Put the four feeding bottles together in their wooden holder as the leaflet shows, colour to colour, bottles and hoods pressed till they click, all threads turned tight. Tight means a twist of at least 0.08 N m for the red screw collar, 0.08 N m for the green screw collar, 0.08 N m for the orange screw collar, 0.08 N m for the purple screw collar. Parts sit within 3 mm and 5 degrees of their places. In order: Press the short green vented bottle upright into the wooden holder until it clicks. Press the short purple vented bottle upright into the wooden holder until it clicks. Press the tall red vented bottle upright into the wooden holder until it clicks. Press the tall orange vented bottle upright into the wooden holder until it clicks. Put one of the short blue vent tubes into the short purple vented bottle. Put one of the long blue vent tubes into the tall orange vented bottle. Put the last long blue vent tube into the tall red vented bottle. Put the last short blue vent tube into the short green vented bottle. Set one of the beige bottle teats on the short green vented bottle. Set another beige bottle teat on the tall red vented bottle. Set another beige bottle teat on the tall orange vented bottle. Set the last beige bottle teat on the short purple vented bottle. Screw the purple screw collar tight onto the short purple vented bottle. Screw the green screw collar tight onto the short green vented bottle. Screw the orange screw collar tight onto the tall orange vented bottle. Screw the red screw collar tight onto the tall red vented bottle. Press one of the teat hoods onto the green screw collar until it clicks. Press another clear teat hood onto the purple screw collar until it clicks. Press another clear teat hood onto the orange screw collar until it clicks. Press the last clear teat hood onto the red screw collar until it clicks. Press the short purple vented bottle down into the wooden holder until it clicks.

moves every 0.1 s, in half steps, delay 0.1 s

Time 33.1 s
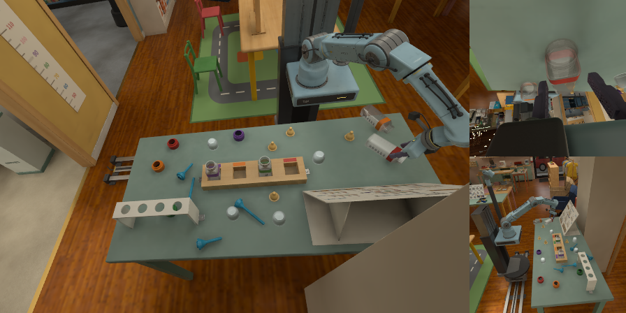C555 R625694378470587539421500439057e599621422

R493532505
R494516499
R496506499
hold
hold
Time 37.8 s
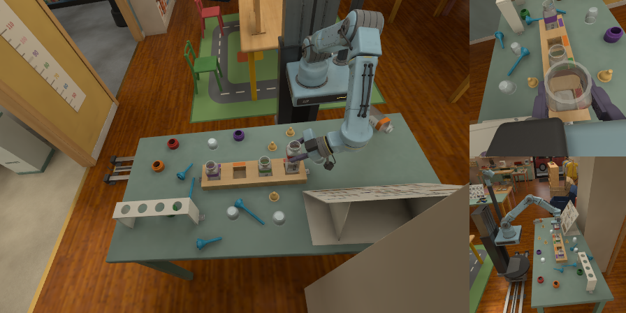C555 R520668357413549499498499600047e579603429

R500520502
R500524500e494510491
R500528498
R500530498500500500500
R500524500
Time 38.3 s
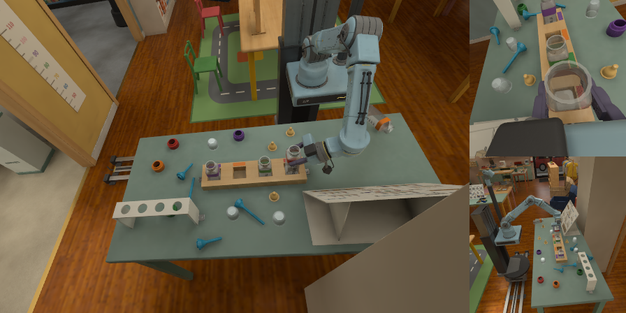C555 R520674357413549499498499600047e578606427

R502522500500500498500
R502524500499500496500
R502532502
R504540501497500493500
R504542501
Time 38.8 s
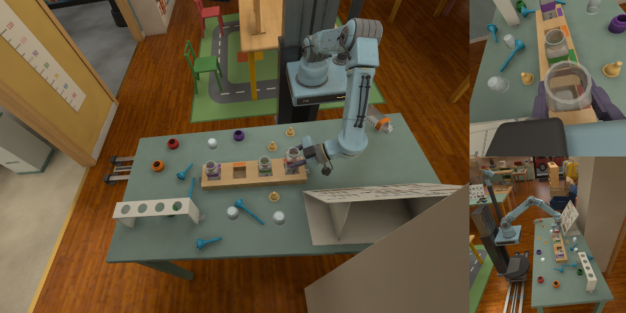C555 R520677358413549499498499600047e578608425

hold
hold
R502524500498500498500
R500506500500500500500
R500498500
R500494500
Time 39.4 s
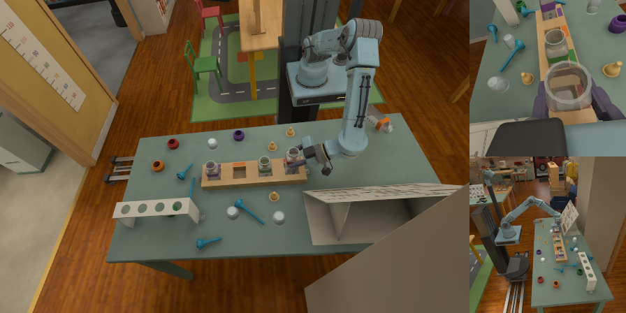C555 R520677358413549499498499600047e579608425

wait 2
R500498498
R500500498
R500502498
R500502498500500502510
hold
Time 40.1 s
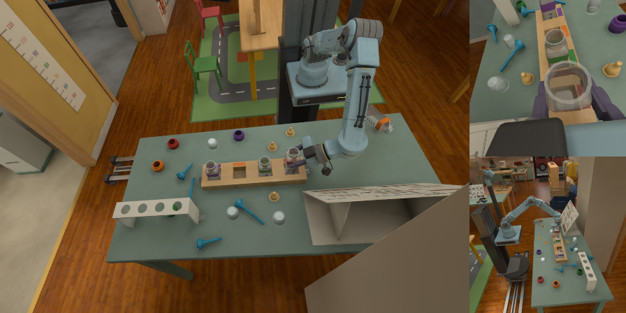C555 R520677358413549499498499600047e579608425

hold
hold
hold
hold
R513480496
R525460495502500498500
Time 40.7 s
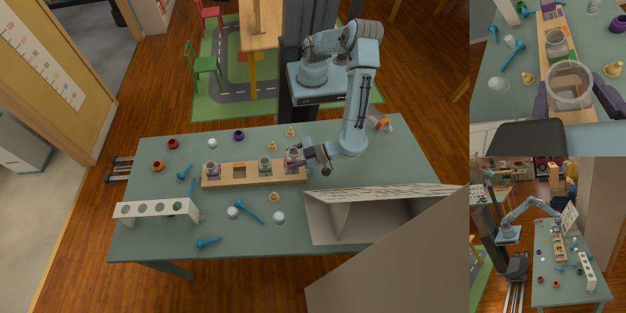C555 R520677357412548499499499600057e580608426

R537454499509500498500
R545460509519498498500
R553476519531494496500
R560490526540492494500
R577504535553490488500
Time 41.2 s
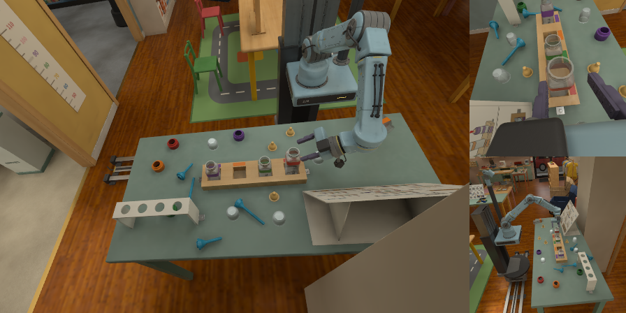C555 R533667360414550506495481598057e585604429

R588510542560490485500
R591512546562488484500e530504504
R591514546563486480500
R589514546562486477500
R593516547560486473500
